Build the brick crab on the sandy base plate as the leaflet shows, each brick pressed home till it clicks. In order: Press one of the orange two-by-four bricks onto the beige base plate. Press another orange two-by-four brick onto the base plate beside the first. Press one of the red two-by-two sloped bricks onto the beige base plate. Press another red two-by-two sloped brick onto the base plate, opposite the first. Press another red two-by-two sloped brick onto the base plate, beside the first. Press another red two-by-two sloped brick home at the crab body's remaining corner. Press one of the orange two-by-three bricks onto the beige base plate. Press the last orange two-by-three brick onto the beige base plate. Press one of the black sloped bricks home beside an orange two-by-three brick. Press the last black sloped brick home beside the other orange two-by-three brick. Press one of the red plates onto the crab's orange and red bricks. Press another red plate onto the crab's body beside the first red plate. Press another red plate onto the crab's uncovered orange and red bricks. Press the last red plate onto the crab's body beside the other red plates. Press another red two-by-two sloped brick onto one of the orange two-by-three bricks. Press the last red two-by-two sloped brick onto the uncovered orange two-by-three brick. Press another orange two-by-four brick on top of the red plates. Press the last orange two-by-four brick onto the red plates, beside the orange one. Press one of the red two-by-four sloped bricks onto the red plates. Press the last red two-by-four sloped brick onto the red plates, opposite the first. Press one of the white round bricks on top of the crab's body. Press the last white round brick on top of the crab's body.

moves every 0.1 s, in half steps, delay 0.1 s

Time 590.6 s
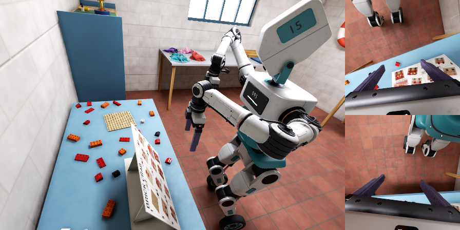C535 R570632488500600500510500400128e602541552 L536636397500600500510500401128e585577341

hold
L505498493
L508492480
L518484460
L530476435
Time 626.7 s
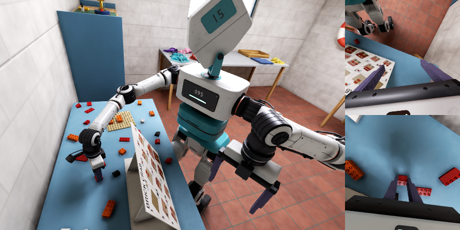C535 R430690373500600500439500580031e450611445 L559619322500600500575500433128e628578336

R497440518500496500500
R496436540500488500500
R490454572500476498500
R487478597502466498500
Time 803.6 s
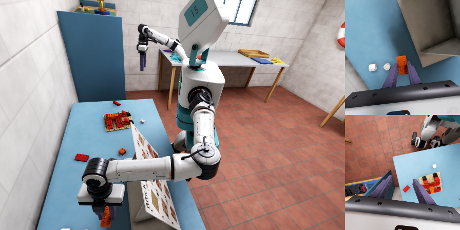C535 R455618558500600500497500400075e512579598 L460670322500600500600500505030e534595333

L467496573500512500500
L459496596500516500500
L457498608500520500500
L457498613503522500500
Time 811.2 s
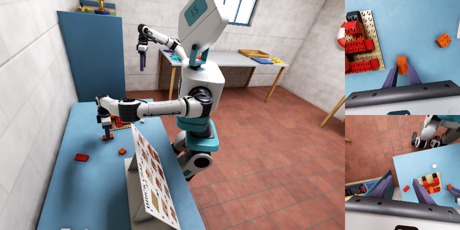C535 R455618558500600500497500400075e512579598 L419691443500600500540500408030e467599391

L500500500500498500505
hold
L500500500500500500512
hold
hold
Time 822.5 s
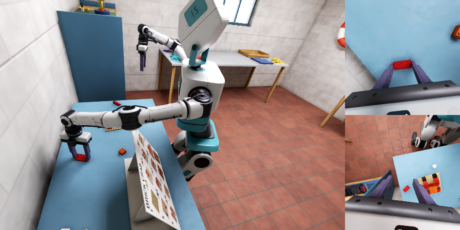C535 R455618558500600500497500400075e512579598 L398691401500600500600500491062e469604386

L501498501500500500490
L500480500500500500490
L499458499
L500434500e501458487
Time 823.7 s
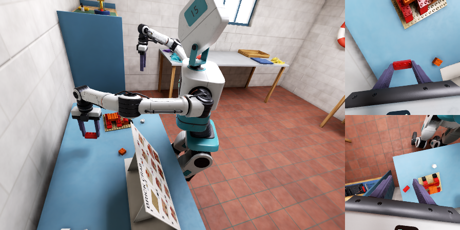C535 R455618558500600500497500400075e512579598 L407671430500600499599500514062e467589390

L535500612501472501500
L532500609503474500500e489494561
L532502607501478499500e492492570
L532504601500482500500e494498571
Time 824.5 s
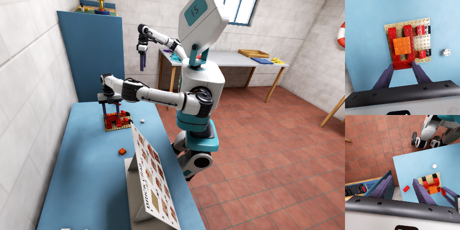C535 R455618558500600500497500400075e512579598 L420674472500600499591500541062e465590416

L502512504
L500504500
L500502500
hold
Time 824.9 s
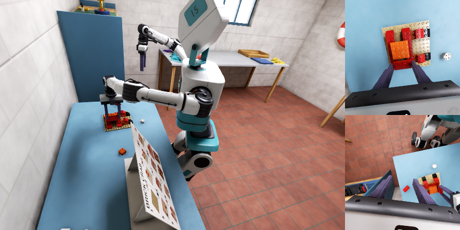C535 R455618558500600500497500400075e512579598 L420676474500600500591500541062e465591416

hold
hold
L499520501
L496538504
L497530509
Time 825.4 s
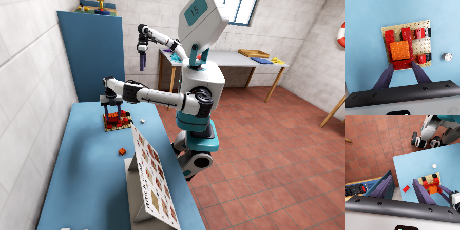C535 R455618558500600500497500400075e512579598 L420681474500600500591500541062e465594417

L499514510500500500500
L496506502
L494504497
L494502495
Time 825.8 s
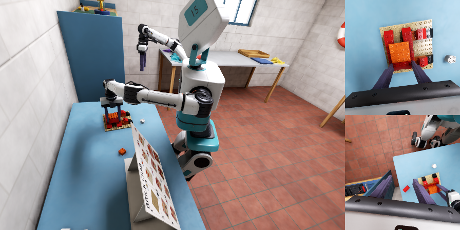C535 R455618558500600500497500400075e512579598 L419683475500600500591500541062e465595419

hold
L501512499
L504524498
L506526500
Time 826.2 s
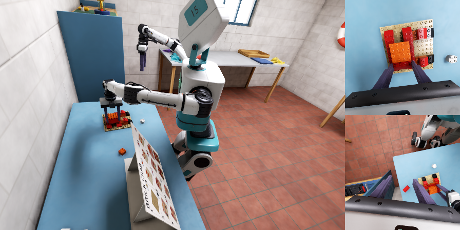C535 R456617558500600500497500400075e512579598 L419684475499600500591500541062e465596419

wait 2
L503510500499500499505
L500502500499500499512
L500500500
hold
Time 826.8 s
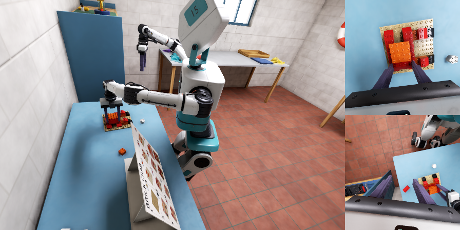C535 R455618558500600500497500400075e512579598 L419684475500600500591500541062e465596419

hold
R499502499500502500518 L501494501
R489512498500508500500 L500474500
R476526494500518500500 L501450496
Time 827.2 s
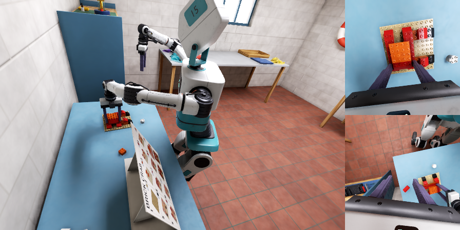C535 R455618558500600500495500400075e511579598 L419682475500600500591500541074e465594419

R456550486500542500500 L506430481500508500500
R440568479500566500500 L513418463501518499500
R434574480500580500500 L522422436501534499500
R434572480501588501500 L530430413500548500500
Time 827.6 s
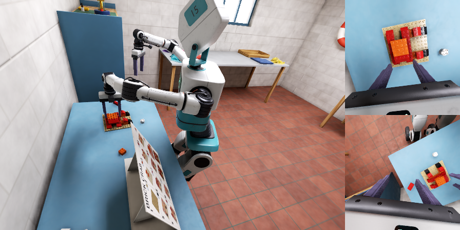C535 R444630555501600500458500409093e503582594 L421666469500600500595500531074e465583406

R437568479500592503500e458512472 L535436401499560499500
R440566482500592503500e459512470 L536440397499570499500
R441564484500592503500e461514469 L536440397500578497500
R440564482500592503500 L538440395498582496500
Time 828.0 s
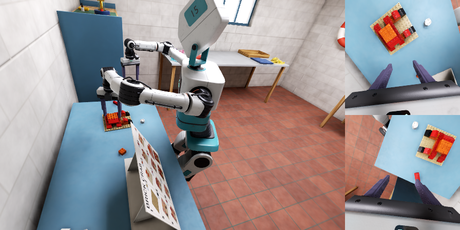C535 R430645551501600500409501458093e494585587 L428652447499600500599501483074e472576382

R439566481500592503500 L538440395497584497500
R436570481500592503500 L538440395499584499500e557486413
R433576481500586503500 L536440397499584499500e561488420
R434580480500576503500 L535440396499582499500e561496429
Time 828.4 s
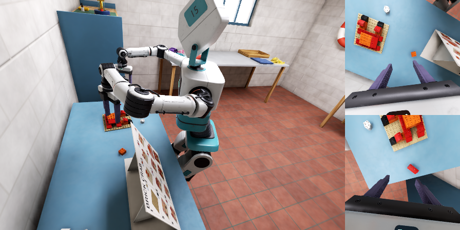C535 R417661546501600500404501527093e483591575 L437639424499600501569501427074e485573362

R444578483500554503500 L536442394497576497500e563500436
R457570487500530503500 L538442395497570497500
R476564494500512503500 L535442401499560499500
R491556497 L532448410499550499500
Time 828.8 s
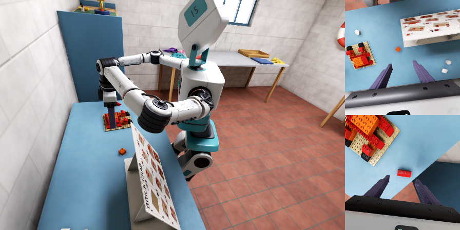C535 R406677543501600500419501558093e477599564 L445625401499600500519501402074e500574348

R497538500 L525462433497534497500
R497520500 L516474457497518497500
R500510500 L506488479
hold
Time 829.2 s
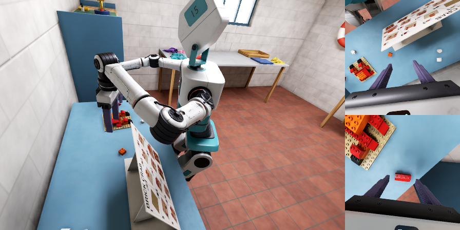C535 R406685543500600500419500558093e476602563 L449618389499600500497500400074e505575344

L499500499500500500500
hold
hold
hold
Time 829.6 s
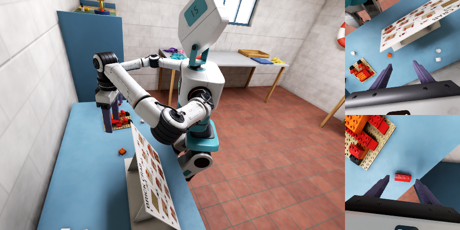C535 R406685543500600500419500558093e477602564 L449618388500600500497500400074e505575344

R500510503500500500486
R502522504500498500500
R503530503
R501528501
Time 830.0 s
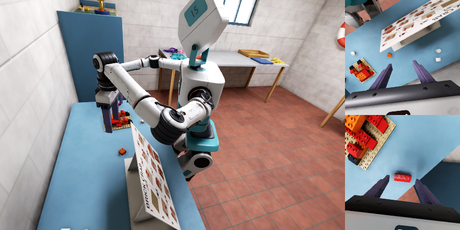C535 R406688543500600500418500558084e477604563 L449618388500600500497500400074e505575344

R500518500
R500506500500500500460
R500500500500500500460
R500500500500500500460
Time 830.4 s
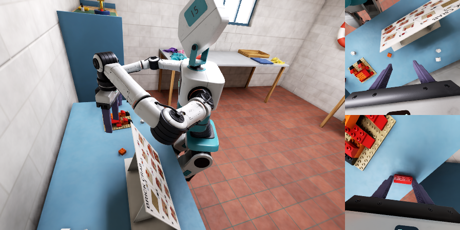C535 R406691543500600500418500558063e477606563 L449618388500600500497500400074e505575344

R500500500500500500490
R500498500500500500490
R500482500500500500490
R499460501
R500438500
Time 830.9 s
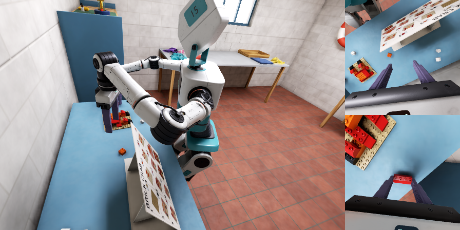C535 R406687544499600500418499558063e477603564 L449618388500600500497500400074e505575344

R501426493499496499500
R503436465499478499500
R505454431500454500500
R506474409501434499500
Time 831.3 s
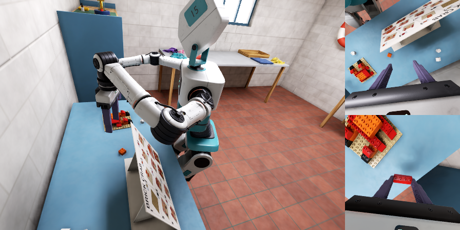C535 R406673535499600500409500542063e476597563 L449618388500600500497500400074e505575344

R507490402501424499500
R505500401500420500500
R505502401499422501500
R507504405497434500500
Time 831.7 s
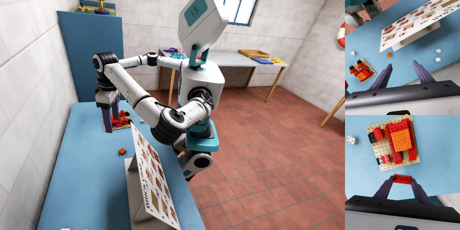C535 R408672513500600500402500483063e472597552 L449618388500600500497500400074e505575344

R507508411499450499500
R505514431500474500500
R503518453
R501516479499500501500 L501500501
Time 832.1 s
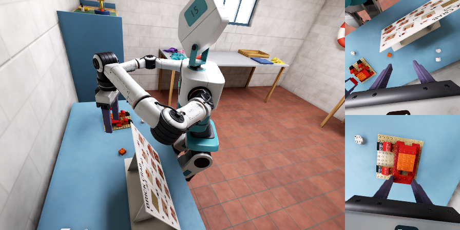C535 R409675498500600500408500460063e470599541 L449618388500600500497500400074e505575344

R500510494
R499506501
hold
hold
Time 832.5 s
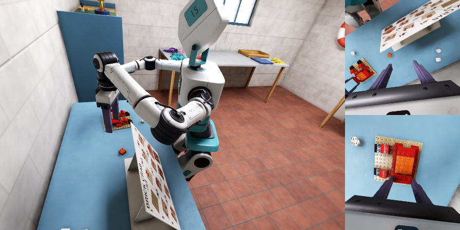C535 R409677497500600499408500460063e470599541 L449618388500600500497500400074e505575344

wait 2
R500500503
R499506504501498499500
R499522501
R500534497
R500526494
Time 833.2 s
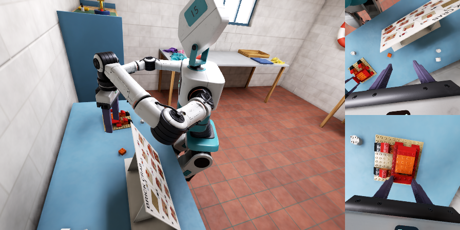C535 R409680498501600500409501459063e470602539 L449618388500600500497500400074e505575344

R500512492
R504506496
R506506503
R506504505500500500500
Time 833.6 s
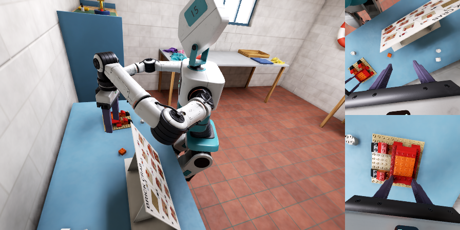C535 R409682496500600500409500459063e470602540 L449618388500600500497500400074e505575344

R504502507
R500514503
R497526500
R496526499
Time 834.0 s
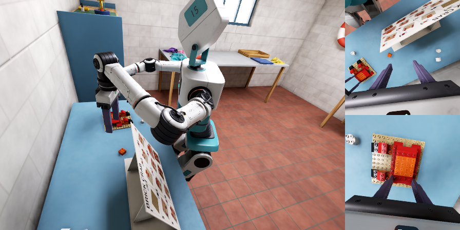C535 R410683497500600500408500460063e470603540 L450618388499600500497500400074e505575344

hold
hold
hold
R499512501500500500505
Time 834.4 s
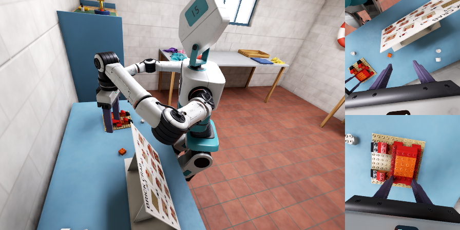C535 R409683497500600500409500460063e470603539 L450617388499600500497500400074e505575344

R500502500500500500512
R500500500
hold
hold
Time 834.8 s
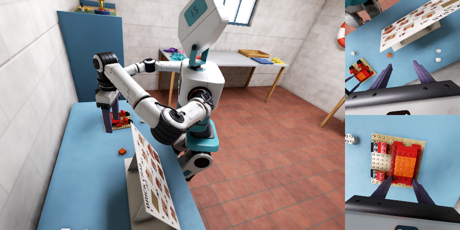C535 R409683497500600500409500460075e470603540 L449618388500600500497500400074e505575344

R500494500
R500476500
R507456498500502500486
R541452494500510500500e506464544
